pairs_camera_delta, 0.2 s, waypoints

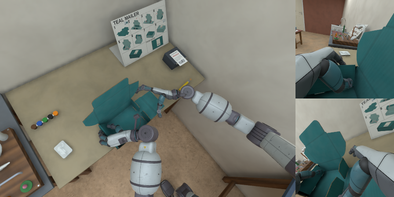R -11 40 960, -70 71 5, -69 -70 19, 119, tips 22 -44 130, 30 159 131, 5 160 131. L -227 176 884, -65 -18 74, 69 -55 47, 29, tips 30 -31 152, 31 -82 155, 5 -79 154. Base. Camera 950, 16 -40 -90

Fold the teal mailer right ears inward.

R: position x=-15 y=+18 z=+2 rotation rx=+0.0 ry=+0.1 rz=+0.3 thumb thumb_x=+0 thumb_y=+0 thumb_z=+0 index index_x=+0 index_y=+0 index_z=+0 middle middle_x=+0 middle_y=+0 middle_z=+0 | L: position x=+2 y=-3 z=-5 rotation rx=+3.0 ry=+3.2 rz=-0.9 grip=+4 thumb thumb_x=-1 thumb_y=+3 thumb_z=+0 index index_x=+0 index_y=-3 index_z=+0 middle middle_x=+1 middle_y=-4 middle_z=+0 | base forward=+0 left=+0 turn_left=+0.0
